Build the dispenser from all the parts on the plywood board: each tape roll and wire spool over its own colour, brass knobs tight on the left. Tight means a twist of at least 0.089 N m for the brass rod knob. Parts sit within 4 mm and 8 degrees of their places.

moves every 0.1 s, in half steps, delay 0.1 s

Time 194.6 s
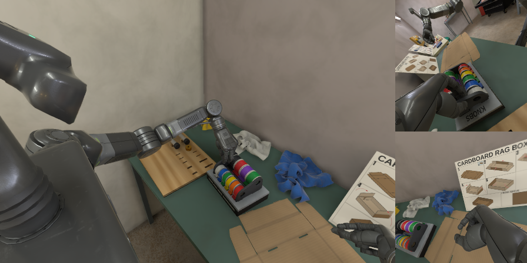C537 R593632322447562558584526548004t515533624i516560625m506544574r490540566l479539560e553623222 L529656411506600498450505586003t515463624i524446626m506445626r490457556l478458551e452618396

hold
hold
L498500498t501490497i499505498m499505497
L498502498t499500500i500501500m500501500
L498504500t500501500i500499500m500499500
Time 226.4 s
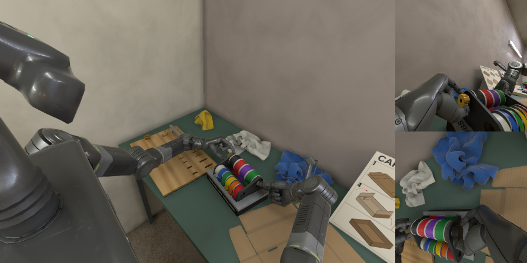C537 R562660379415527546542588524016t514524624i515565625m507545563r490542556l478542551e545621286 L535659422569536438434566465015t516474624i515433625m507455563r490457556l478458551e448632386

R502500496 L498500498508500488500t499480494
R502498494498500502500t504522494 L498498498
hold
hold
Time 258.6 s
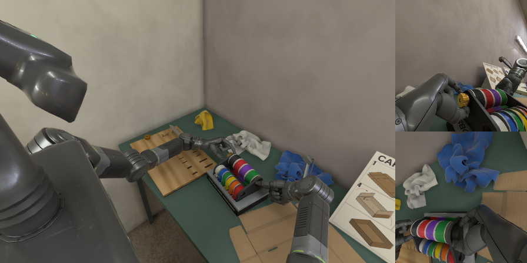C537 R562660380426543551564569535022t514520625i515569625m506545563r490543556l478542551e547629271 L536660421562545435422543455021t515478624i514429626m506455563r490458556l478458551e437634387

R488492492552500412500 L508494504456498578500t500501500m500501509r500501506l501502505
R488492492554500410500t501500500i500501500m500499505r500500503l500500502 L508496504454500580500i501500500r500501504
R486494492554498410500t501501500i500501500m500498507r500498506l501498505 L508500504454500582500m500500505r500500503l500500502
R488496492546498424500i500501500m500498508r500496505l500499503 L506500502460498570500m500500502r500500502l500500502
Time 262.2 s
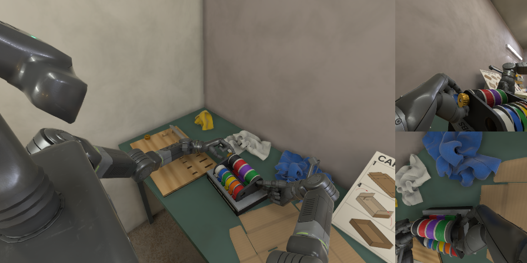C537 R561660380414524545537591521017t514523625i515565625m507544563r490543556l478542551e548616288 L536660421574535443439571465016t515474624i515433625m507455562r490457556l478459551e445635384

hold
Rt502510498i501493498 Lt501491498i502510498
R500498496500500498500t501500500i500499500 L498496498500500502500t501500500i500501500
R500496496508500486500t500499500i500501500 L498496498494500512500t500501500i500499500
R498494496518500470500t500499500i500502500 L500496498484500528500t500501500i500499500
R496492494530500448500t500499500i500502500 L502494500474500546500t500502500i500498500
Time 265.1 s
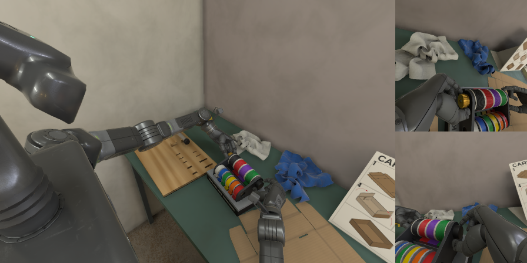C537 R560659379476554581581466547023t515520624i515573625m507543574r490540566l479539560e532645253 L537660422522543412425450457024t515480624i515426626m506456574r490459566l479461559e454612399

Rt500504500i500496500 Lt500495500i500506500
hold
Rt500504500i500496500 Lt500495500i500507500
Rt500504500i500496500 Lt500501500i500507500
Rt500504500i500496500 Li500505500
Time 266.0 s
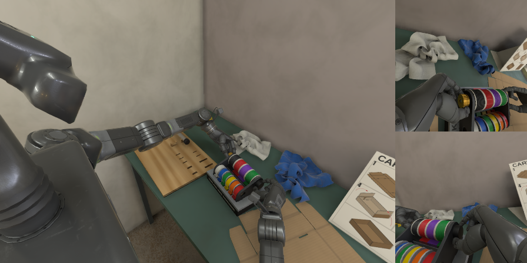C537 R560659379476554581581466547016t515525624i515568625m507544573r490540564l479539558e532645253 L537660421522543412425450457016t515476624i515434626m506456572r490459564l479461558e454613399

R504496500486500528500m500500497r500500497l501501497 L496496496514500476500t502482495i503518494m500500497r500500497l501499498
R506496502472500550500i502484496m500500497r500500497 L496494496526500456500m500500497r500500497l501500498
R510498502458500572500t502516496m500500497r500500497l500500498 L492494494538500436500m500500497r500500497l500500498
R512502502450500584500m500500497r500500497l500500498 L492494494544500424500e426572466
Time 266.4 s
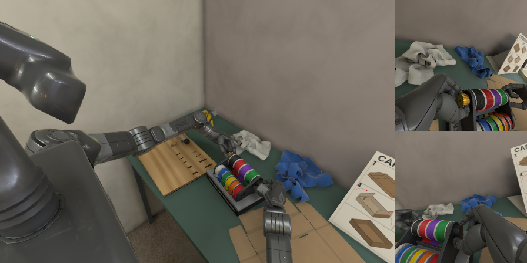C537 R561659380459557572587500550015t514525624i515566625m507543569r490540561l479540555e541639256 L536660421533549420415478452016t515475624i515434626m506456569r490459560l479460555e442622397

R512504504446500590500 L490496492546500418500m500500497r500500497l500500498
R510506502446500592500i502486496m500500497r500501497l500501498 L492496494544500418500
R508506502448500586500 L492498494542500424500t501483496m500500497r500499497l500499498
R508506500454498580500i502488497m500500497l500501498 L492500494538500430500
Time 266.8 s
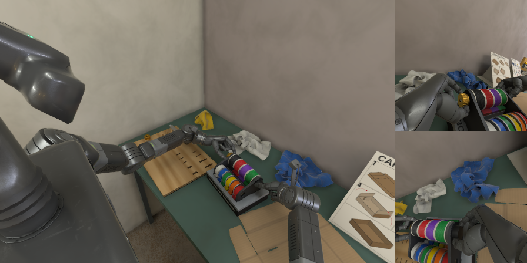C537 R561660380428544553567564538016t515524624i516565625m507543565r490541558l479540553e550626271 L536660421559547435420538454016t515475624i515433626m506456565r491459558l479460553e437634387

R506506500460498568500m500501498r499501498 L494500494534500440500m500499497r499499499l500499499
R504504500468500554500 L494500494526500452500
R500502498480500532500 L496498494516500470500r499499499l500499499
Rt503519495i501488496m500501499r500502499l500501499 L498498496508500486500
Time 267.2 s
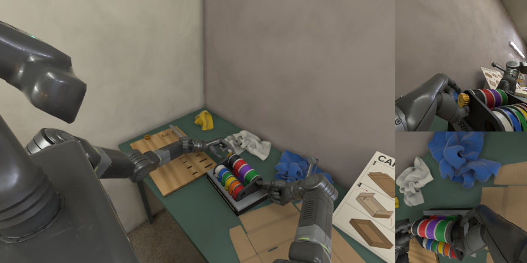C537 R561660380414525545537590522016t514524624i516565625m507544563r490542556l478541551e549615287 L536660421574536443438570464016t515475624i515433626m506455563r490458557l478459552e444635384

L498496496
hold
hold
hold
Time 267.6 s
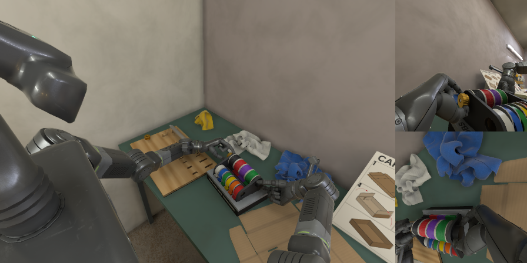C537 R561660380414524545537591521016t514524624i515566625m507545563r490543556l478542551e549615288 L536660421575535443439571465016t515475624i515433626m506455562r490458556l478458551e444635384

hold
Rt502510498i501493498 Lt501491498i501510497
R500498496502502496500t500501500i500499500 L498498498498502504500t500499500i500501500
R500496496510502482500t500499500i500501500 L500496498490502518500t500501500i500499500
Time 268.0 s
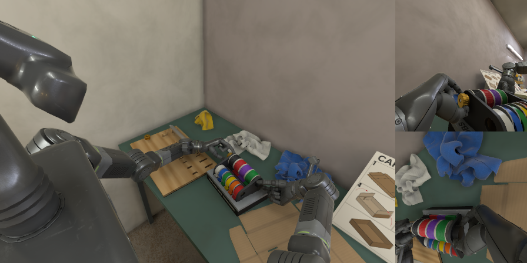C537 R561660380414525545537590521018t514523624i515566625m507545563r490543556l478542551e549615287 L536660421574535443439571465017t515475624i515432626m506455562r490458556l478458551e444635384

R500494496520500464500t500499500i500502500 L500494500482500534500t500502500i500499500
R496492496532500444500t500499500i500502500 L502494500472498550500t500502500i500499500
R492492494542500430500t500499500i500503500 L504494500464500562500t500502500i500498500e458482532
R488492492546500422500t499499499 L506496500460500568500t500503500i500495500m500501504r500502502l500501501
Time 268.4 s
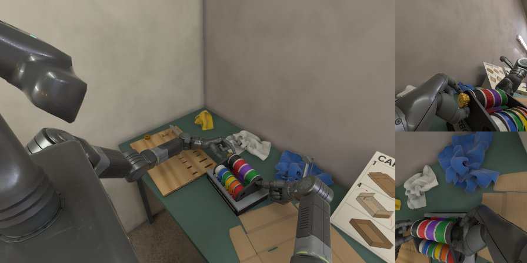C537 R562660380426543552564567536022t515520625i515569625m507545563r490543556l478542551e550625272 L536660421561546435421542455020t514478624i515430626m506455562r490458556l478458551e437635386

R490490494546500424500t499499499i500502500 L506496502462500568500m500501506r500502506l500500503
R490490494538498436500 L506496502468498556500i500498500m500500506r500501505l500501504
R492492494530498452500t500500501i500502500m500499505r500498504l500498504 L504496502476498542500m500500506l501503504
R494494496518500474500m500498507l500499503 L502496500486500524500t501500500m500500505r500500502l501502505
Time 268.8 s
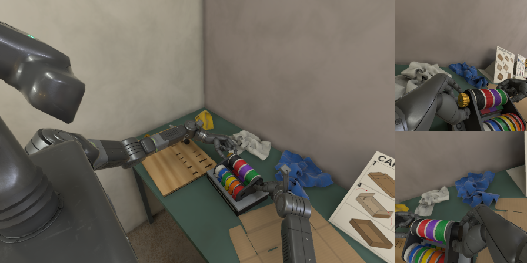C537 R561659380448556564584522549024t514519624i515571625m507545564r490543556l478541551e546634260 L536660421543550425413499450024t514480624i515426626m506456569r490460561l478460555e437627394

Ri500502500m499499508r500498507l501498506 L500496500m500500502r500500502
R500498498t501501500m499500506r500500504 Lm500500502r500500502
Rm500500505r500500502l500500503 Lm500500502r500500502l500500502
Rm500500502r500500502l500500502 Lr500500502
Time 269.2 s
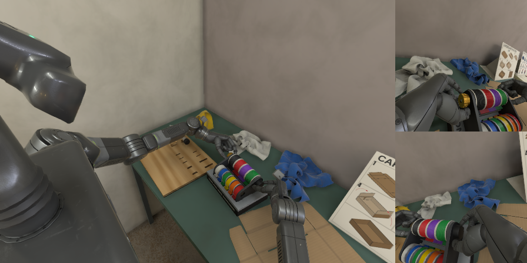C537 R561659380451556566585517549023t515520625i515573625m506543572r490541563l478539557e545635258 L536660422540550423413494450024t515480624i515426626m506456573r490460564l478461559e438625395

Rm500500501r500500502 Lr500500502
Rt500503500i500498501m500500501r500499503l501499502 Lt500497500i500505500m500500501
Rt500505500i500496501 Lt500495500i500507500
Rt500505500i500496500 Li500507499
Rt500505500i500493500 Lt500496500i500507499
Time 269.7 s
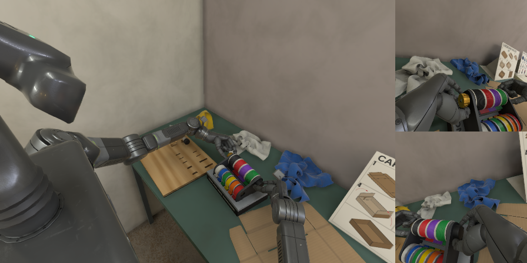C537 R561659380451556566585517549019t515523625i515571626m506543574r490540566l479539559e545635258 L536660421540550423413494450018t515477624i515431626m507456574r490460566l478461560e438625395

Rt501500500i500493500
Rt500501500i500498500 Lt501491498i502511498m500500498r500500498l501500498
Rt501508498i501493498m500500499r500500499l500500499 Lt501484496i503517495m500500497r500500497
Rt501516496i502488496m500500497r500500497l500500498 Lt501483495i503518494m500500497l501499497
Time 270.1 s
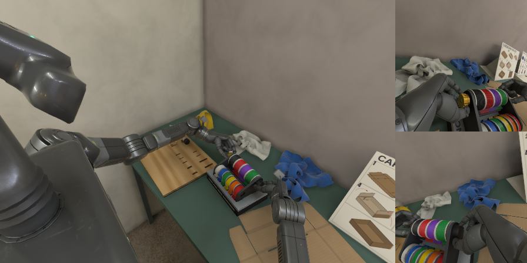C537 R561659380451556566585517549018t515523625i515568626m506543574r490540566l479539559e545635258 L536660421540550423413494450016t515476624i515433626m507456573r490460565l479461559e438626395

R498498498498500502500t502520495i503484495l501500497 Lt501482495i502519494m500500497r500500497
R502498498492500512500m500500497r500500497 L498496496506498490500m500500497r500500497l501500497
R504500500486500524500i502483495m500500497r500500497l501501497 L496496496514498478500i503518495m500500497l501500498
R504500500478500538500m500500497 L494496496520500466500m500500497r500499497l500500498
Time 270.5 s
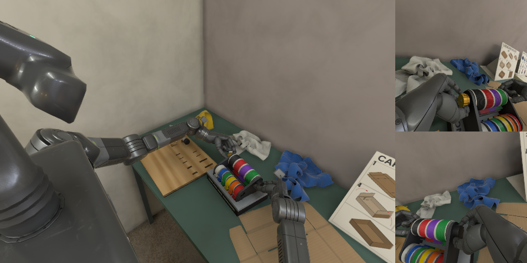C537 R561659380448556564584523548015t515525624i516567625m506543571r490540562l479539556e546634260 L536660421543550425413499450015t515475624i515434625m507456569r490460561l479461556e437628394

R504500502474500546500m500500497r500500497l500500498 L494496496524500458500m500500497l500500498
R504500500474500544500m500500497r500501497l500500498 L496498496522500460500
R504500500480500532500 L496498496516500470500m500500497r500499497l500499498
R502500498488500518500m500500497r500501498l500501498e510482520 L498496496510500484500
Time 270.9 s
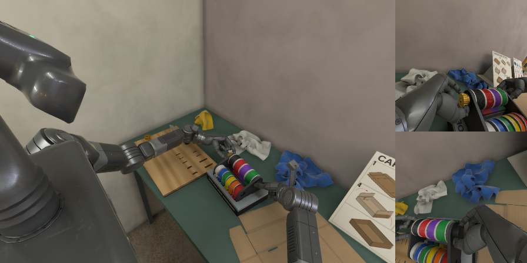C537 R561660380433549556574553542015t514525624i515567625m507543567r490540559l479539553e549629268 L536660421555548432417527452015t515475624i515433626m507456566r490459559l479460554e436633389

R500498498496500508500 L498496498504500494500
Li503519494m500499498r500499499l500499499
Rm500501498r499501499l500501499
R500498498t502514497i501489497
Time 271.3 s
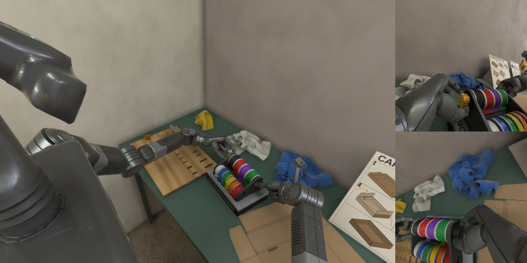C537 R561660380430547554571558540015t514525624i515567625m507544563r490541557l478541552e550627268 L536660421558548434418533452016t515475624i515433626m507455563r490458556l478459552e436634388

Rt502509498i501493498m500501499l500501499
Rt501505499i501497499 Lt501492499i501510498
R500498498502500498500t500501500i500499500m500499501r501499500l500499501 Lt501500500i500501500
R500498496506500488500t500499500i500501500l500499501 L500496498494500510500t500501500i500499500
R498496496516500472500t500499500i500501500 L502496498486500524500t500501500i500498500
R494496494526500454500t500499500i500502500 L504496498476502542500t500502500i500498500
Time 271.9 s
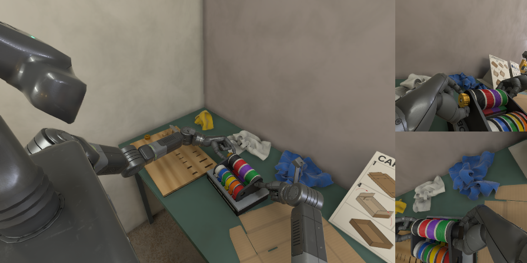C537 R561660380433549556573553542018t514522625i515568625m507544564r491541557l478540552e549629266 L536660421556548432417528452019t515477624i515431626m507455563r490457556l478459552e436633390

R492498492536500438500t500498500i500503500 L506496500468502556500t500502500i500498500
R490496492544500426500t500497499i500504500m500500504r500499502l501499502 L506498502462500566500t500504500i500497500e536434546
R488496492548500422500t500498499m500500506r499501505l501499504 L506500502460500570500t500502500i500496500m500501503r500501502l500501502
R488496492542500428500i500502500m500500506r499500505l501499503 L504500502466500564500i500497500m500501507r500501504l501502503
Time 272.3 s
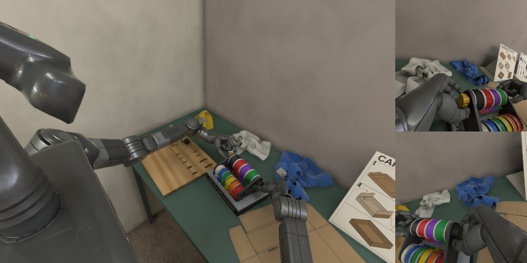C537 R561660379456558569587506550023t514520624i515572625m507543566r491540558l478540553e542638255 L536660421536549421414484451023t515479624i515428626m507455563r490457556l478459552e442621397

R490498494534500442500t501500500m500500506r500500503 L504498500472500550500m500502507l501502503
R494498496522500462500r500500502l500500502 L502498500482500534500i500500499m499500506r500501506l501502503
R496500496512500484500m500500503r500500502 L500498498m499500505r500501505l501501503
Rt500501500r500500502 Lr500501505l500500502
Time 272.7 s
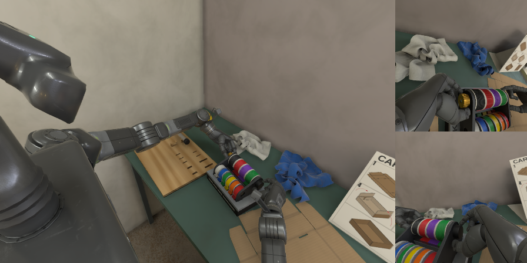C537 R560659379476555580582467547024t515520624i515573625m507543573r490541562l479539556e533645253 L536660422522543413424451457024t515480624i515426625m506457571r490459562l479461556e454612399

Rr500500502l500500502 Lm500500502r500500502l500500502
R500496498500500500500r500500502 Lm500500501r500500502
Rt500502500i500498500r500500502l501500502 Lt500497500i500502500l500500502
Rt500504500i500496500 Lt500495500i500504500
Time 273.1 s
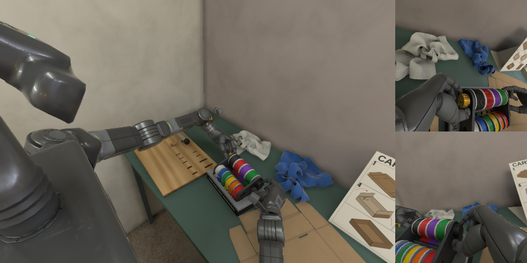C537 R560659379476554581581466547023t515521624i515573625m507543574r490540565l478539559e533645253 L536660422522543413425450457023t515479624i515426625m506457574r490460566l479462558e453612399

R500498498i500496500
Rt500504500i500496500 Lt500499500i500504500
Rt500503500i500495500 Lt500501500i500504500
Rt500503500i500501500 Li500504500
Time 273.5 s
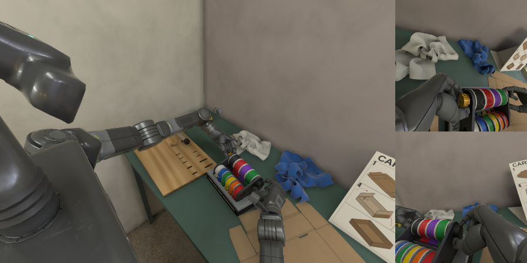C537 R560659379476554581581466547017t515524624i515569626m507543574r490541566l479539559e533645253 L536660422522543413425451457019t515478624i515431625m506457574r490460566l478461559e453612399

Rt500504499i501495499 Li500504500
Rt501513497i502486496m500500498r500500498l500500498 Li500504500
Rt502521494i503477493m500500497r500500497 Lt501491498i501507498r500500499
Rt502522493i503477492m500500497l501500497 Lt502482495i502515495m500500497r500500497l501499498
R498498498500500502500t502523493i503477492m500500497r500500497 L498496496502500498500t502478494i503519493
R500498498494500510500m500500497r500500497l501500498 L498496498508500488500m500500497r500500497l501499497
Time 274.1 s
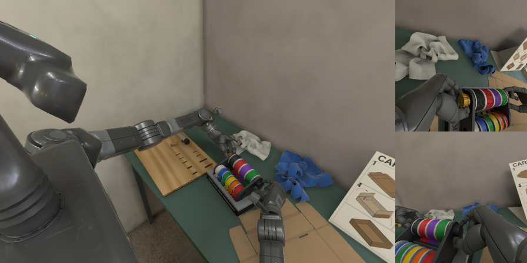C537 R560659379476554581582466547014t515526624i515567625m507543570r490540563l479539557e533645253 L536660421522544413424451457015t515475624i516434625m506457572r490460564l479461558e453613399

R502496498488500520500i504477492m500500497l500500498 L498494498514500476500t502479495i503520494m500500497r500500497
R504496500482500532500m500500497r500500497l500500498 L496494496522500460500t502479494m500500497l500500498
R504498500478500540500 L494494494528500450500t502478494i502520493m500500497r500500497l500500498
R504498500474500542500m500500497r500501497l500501498 L492494494532498446500i502521493m500500497l500500498
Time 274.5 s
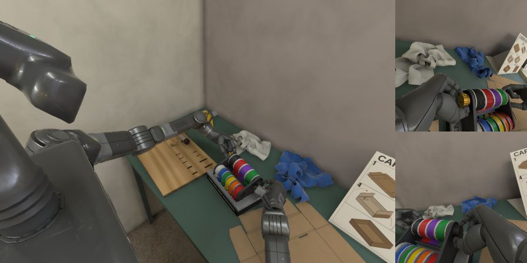C537 R560659379465557575586488550014t515526624i515567625m507543567r490540559l479539554e540640254 L536660422532549419416476452015t515475624i516434625m506457568r490460561l479460555e443621398

R504498500474500544500 L494494494532500444500i503522492m500500497r500500497l500499498
R506498502474500544500 L494496494530500444500t502477493m500500497l500499498
R506500500476500542500m500501498r499501498l500501498 L494498494530500446500
R504498500478500536500 L494496494526500454500t501478493i504523492m500499498r499499498l500499498
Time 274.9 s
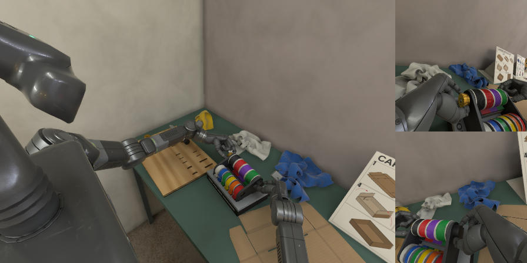C537 R561659380448556565585522548015t513525624i516566625m507544564r490541557l479541552e547633259 L536660421551549430415518451015t516474624i515433625m506457564r491460558l479459553e436631391

R502498498484500526500 L496498496520500466500
R500498498490498516500t506524492i502479493m500501499r500502499l500501499 L498496496510500480500
Lt496480494m500499499r500498499
Rt509526492i503480494
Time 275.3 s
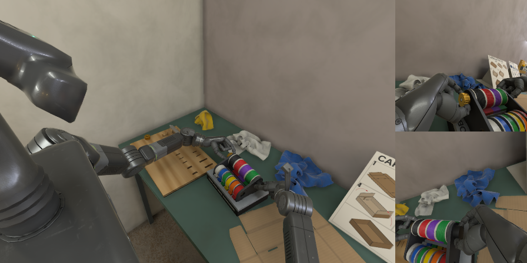C537 R561659380441554561581536547016t511524624i515566624m507545562r490543556l478542551e549631262 L536660421558547434419535453014t519473623i515432625m506455563r490459556l478458551e436634388

R498498496500500500500
Lt495480494i504525491
hold
hold
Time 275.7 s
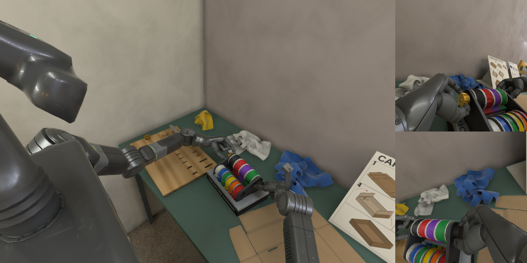C537 R561660380442554561581535546016t512525624i517566624m507545562r490543556l478542550e548631262 L536660421558547434419535453015t518473624i515432625m506455562r490457556l478458551e436634388

Rt509526492i501480494
R498498498502500500500t505514497i500490498 L500496498500498502500t497490498i502513497
R498496496504498494500t500501500i501500500 L500496498496498506500t501500500i500500501
R496498496506498490500t500499500i501501500e502500492 L500494498494500510500t500501500i500499500
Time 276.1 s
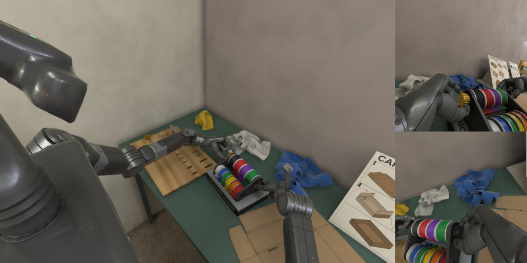C537 R561659380443554562582533547017t512524624i516567625m507545562r490543556l478542550e548631261 L536660421558547433418533452016t518475624i514432626m506455562r490457556l478458551e436634388

R496498496506500488500t500498500i501501500 L500496498494500510500t500501500i500498500
R498498498506500490500t500498500i500501500 L500498498496500510500t500501500i500498499e496488512
R498498498506500492500t500497500i500502500 L500498500496500508500t501502500i500498500
R502492490t501494500i499507500m500499504r500498504l500498503 L496492506498500506500t499506500i500494500m500501504r500500503l500502502
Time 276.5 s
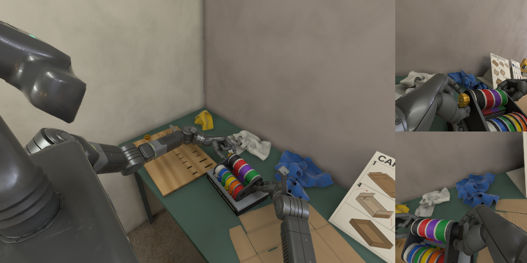C537 R561659379447556564584525548021t512522625i517569625m507545562r490543556l478542550e548632259 L536660421555548432416526452020t517477624i514429626m506455562r490457556l478458551e435632390

R510482478502500498500t502495500i499510500m500498507l500499503 L488484516498500504500t498507500m500502507r500501504l501503503
R518472456t502497500i498507500m499499508r500498507l501498506 L472472532t498505500m500501508r500503505l501502505
R522468430498500498500t502500500i499501500m499500507r500500504l501499503 L456460546t499501500m500500506r500502505
R522470410m500500505r500500504 L444456556t499499500m500500505r500500504
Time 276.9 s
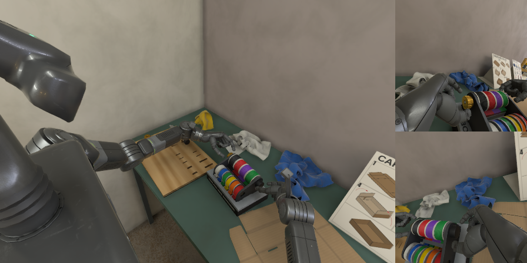C537 R564656372447556564584524548028t514517624i515577625m506544571r490541562l479540556e550631252 L531655427554549431416524451028t516483624i514424626m506456571r490460562l479461556e433629393

R522472402496498500500m500500503r500500502l500500502 L436456558m500500502r500499503l500500502
R518478412496498500500r500500502l500500503 L442462552m500500502r500500502
R512482432r500500502l500500502 L454470540r500500502l500500502
R506488456498498500500l500500502 L472480524
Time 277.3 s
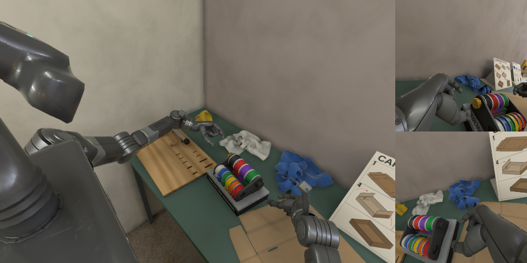C537 R567651355448558562584525548027t515518624i515576625m506544574r490541565l478539558e553628237 L520648438554549431416524451027t515482624i514424626m506457574r490459565l479461558e430624398

R504494478r500499501 L486490510r500500501l500500502
Rr500499501
L500498498
hold
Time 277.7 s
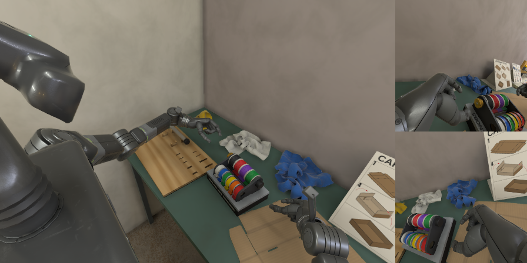C537 R568651353447558561584525548027t515518624i515576625m506544574r490540566l478539559e553627235 L519647440554549431416524451027t515482624i514424626m506457574r490459566l478461560e429623399

Li501500500
Lt500503501i501496501m500500505
Lt500512501i502487501m499496521
Lt500522500i505480500m498475542
Lt500525499i508476498m500451544
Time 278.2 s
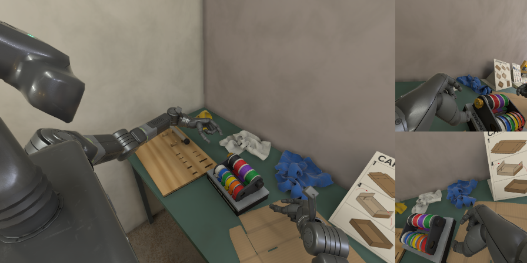C537 R568651353447558562584525548027t515518624i515576625m506544574r490540566l478539559e553627235 L519647439554549431416524451047t515493625i517411627m505452598r490459566l478461560e429623399

Lt500519498m501443528
Lm502464508
Lm501481500
R498498498
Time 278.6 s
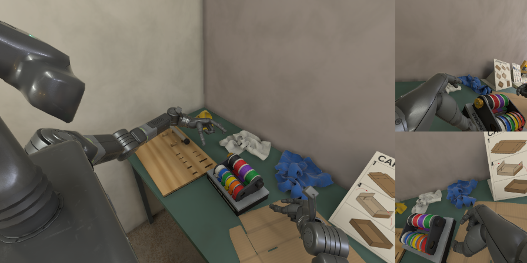C537 R568651353447558562584525548027t515518624i515576625m506544574r490540566l478539559e553627235 L519647439554549431416524451096t515512623i523395624m506398625r490459566l478461560e429623399

R498498496t500503500i500498500 L498498500t500498501i500505501m500504500
R502496488t500509500i500493500 L486502508506500508500t500492501i500511501m500512500
R506492478t500512500i500489500 L472506522514498516500t500489501i500514500m500512500
R508486468500500498500t500512500i500489500 L454512538524496528500t500487501i500511500m500512500
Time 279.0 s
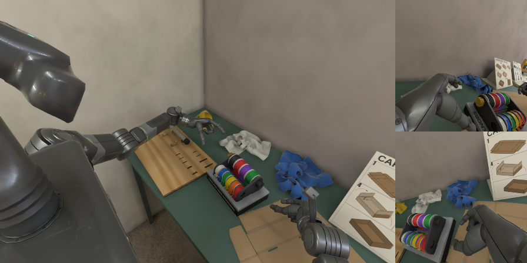C537 R568650351447558562584525548017t515525625i515570625m506544574r490540566l478539559e553626233 L516648442551554433415522452086t515506624i523406626m506405625r490459566l478461560e428622400

R508484458498500498500t500501499i500495500e510478462 L440520550532496538500i500511500m500512500
R512482448t500505499i500496499r500500499l501500499 L430524558538494544500i500513500m500512500
R514480440t500501500i500499500r499500500l501500500 L428526562540494546500t500497498i500512500m500512500e460458524
R516476432498498500500t500503500i500497500r499500500 L428526564540494548500t500492499i500512500m500512500e466458522
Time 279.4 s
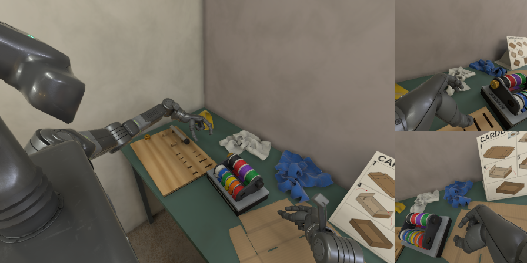C537 R570647342448559561584525548007t515531624i516563625m506544574r490540566l479539559e555622224 L503654453535580451412509452061t515496625i523421625m506420625r490459566l478461560e420615404

R518474428t500502501r500500501 L426528564540494548500t500490500i500505500m500505500e474462520
R518474426498498500500t500502500i500499500 L428530562540494548500t500488500i500505500m500505500
R518474428498500500500t501509498i501493498m500500499r500500498l500500499 L428530562540494548500t500488500
R516478430496500500500t500502499i500499500m500500501r500500499l500499500 L432530560540494546500t500499500m500502500
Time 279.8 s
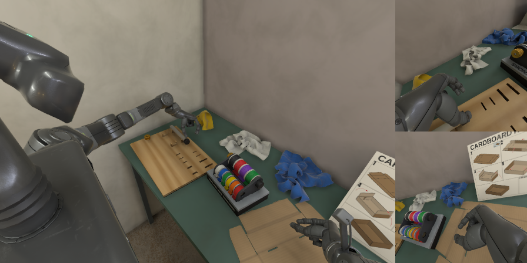C537 R574643328447561560584526548003t515535624i516561625m506544574r490540566l479539559e555614212 L488661467507597476414493449040t515483624i523428625m506428625r490459566l478461560e416609407

R516478436t501507498i501494498m500500499r500500499l500500499 L436528554536496542500t500495499i500504499m500505499r500500499l501500499
R512480444498498498500t499496501i499503501m500500501r500500501l500500501 L450522542528498532500t500497500i501500500m500501500r500501500l501500500
R512482450t500501500i500499500 L466514530520498524500t500495500i500502500m500502500
R510486462t500506498i500494498m500500498r500501498l500500498 L480508516512498514500t501489498i500504499m500503499r500500498l500499498
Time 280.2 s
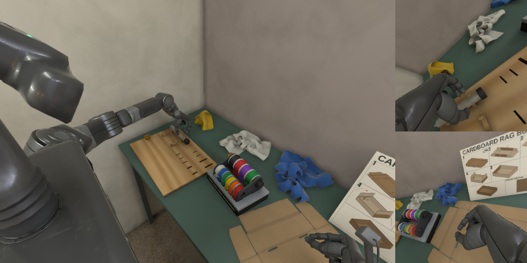C537 R577639317448562558584525548000t515536624i516559625m506543574r490540566l478539560e553607203 L477667477484599495418484445033t515478624i524430625m506430625r490460566l479461560e415607408

R506490472t500497501i500501501m500500501r500500501l501500500 L490504508506498508500t500499500i499500500m500499500r500500501l500499500
R502492484m500500501r500500501 Li500497500r500500501l500500501
R500496492 Lm500497501
hold
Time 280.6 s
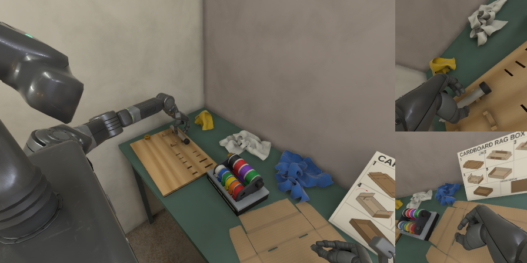C537 R578638313448562558584526548002t515534624i516559625m506543574r490540566l479539559e553604200 L475667479481598497419483444032t515477624i523430625m506430625r490460566l479461560e416607408

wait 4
R498500498
hold
hold
R500498498
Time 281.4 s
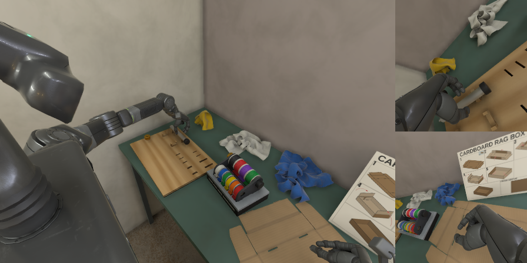C537 R578638313448562558584526548003t515534624i516560626m506544575r490540566l479539559e553604200 L475667478481598497419483444033t515477624i524429625m506429625r490460566l479461560e416607408

hold
L498504498
L498516500
L498526498
L500528498
L498522498
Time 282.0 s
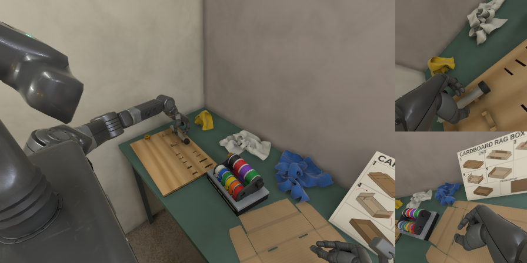C537 R578638313448562558584526548003t515534624i516560626m506544575r490540566l479539559e553604200 L475671478481598497419482444033t515477624i524429625m506429625r490460566l479461560e417608408

hold
hold
L500498500
hold
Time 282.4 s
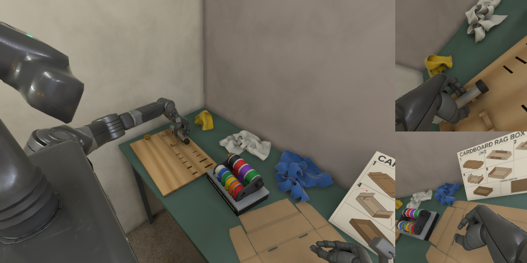C537 R578638313448562558584526548003t515534624i516560626m506544575r490540566l479539559e553604200 L475674478481598497419482444033t515477624i524429625m506429625r490460566l479461560e417609407

hold
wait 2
Lt500494500i500504500m500505500
hold
Lm500505500
